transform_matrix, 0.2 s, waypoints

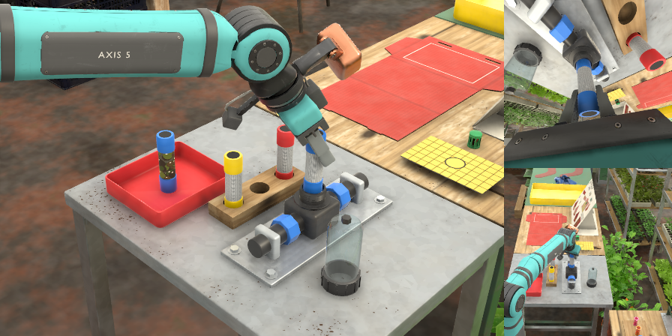R 643 -120 147, 49 -10 -87, 21 98 0, 29. Camera 24 -880 762, 45 70 -55, 84 -54 1
matrix: -0.849 0.206 0.487 0.643 0.178 0.979 -0.102 -0.120 -0.498 0.000 -0.867 0.147; gripper: 0.029

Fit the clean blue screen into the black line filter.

matrix: -0.848 0.206 0.488 0.644 0.178 0.979 -0.102 -0.121 -0.498 0.000 -0.867 0.138; gripper: 0.019
